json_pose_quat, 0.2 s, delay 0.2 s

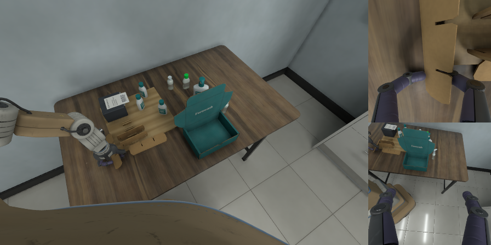R 271 -391 444, 52 44 -73, 69 -72 6, 126, tips 0 -74 146, 0 74 147. L 285 383 -1, 0 0 -100, 66 -75 0, 14, tips 0 17 130, 0 -14 131. Base. Head 12 57. Camera 81 13 761, 53 11 -84, 20 -98 0
{"right": {"position": [0.271, -0.391, 0.444], "rotation": [0.110, -0.860, -0.356, -0.349], "gripper": 0.126, "thumb": [0.000, -0.074, 0.146], "index": [0.000, 0.074, 0.147]}, "left": {"position": [0.285, 0.383, -0.001], "rotation": [0.001, 0.935, 0.355, 0.000], "gripper": 0.014, "thumb": [0.000, 0.017, 0.130], "index": [0.000, -0.014, 0.131]}, "base": [0.000, 0.000, 0.000], "head": [0.201, 0.999]}

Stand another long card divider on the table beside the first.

{"right": {"rotation": [0.110, -0.860, -0.356, -0.350]}, "left": {"position": [0.281, 0.388, -0.001], "gripper": 0.001, "thumb": [0.000, 0.011, 0.130], "index": [0.000, -0.005, 0.131]}}
